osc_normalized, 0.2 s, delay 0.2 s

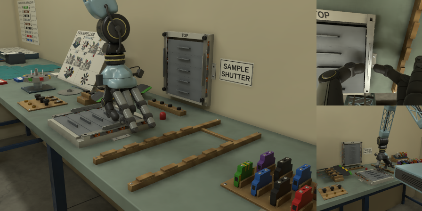R 547 71 899, 1 -6 -100, 19 -98 6, 19, tips 0 -22 157, 30 123 159, 0 20 160, -30 123 158. Camera 214 -790 1225, 46 84 -29, 88 -48 0

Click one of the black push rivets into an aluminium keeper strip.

[0.118, 0.063, 0.039, 0.002, -0.004, 0.422, 0.67, 0.000, 0.000, 0.000, 0.000, 0.009, -0.011, 0.000, 0.000, 0.000, 0.000, 0.015, -0.008]
